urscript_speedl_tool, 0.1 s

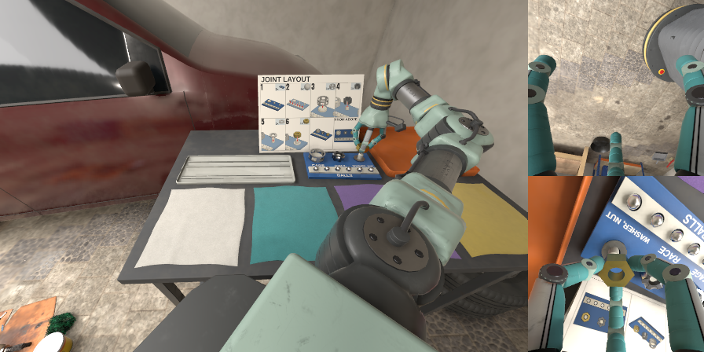R 374 406 619, 0 100 0, -100 0 -1, 33, tips 0 -24 147, 22 12 146, -21 12 146. L -489 312 -199, 0 100 0, 62 0 79, 142, tips 0 82 147, 71 -41 147, -71 -41 147. Base. Head -52 42. Camera 483, 0 67 74, 100 0 0

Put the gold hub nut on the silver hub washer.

speedl(in_tool([0.001, -0.004, 0.025, 0.00, 0.00, 0.00]), a=5) # right
rq_move(222) # right
set_thumb([0.000, 0.000, 0.000]) # right
set_index([0.000, 0.000, 0.000]) # right
set_middle([0.000, 0.000, 0.000]) # right
speedl(in_tool([0.000, 0.000, 0.000, 0.00, 0.00, 0.00]), a=5) # left
rq_move(0) # left
set_thumb([0.000, 0.000, 0.000]) # left
set_index([0.000, 0.000, 0.000]) # left
set_middle([0.000, 0.000, 0.000]) # left
set_base([0.000, 0.000, 0.00])
set_head([0.00, 0.00])
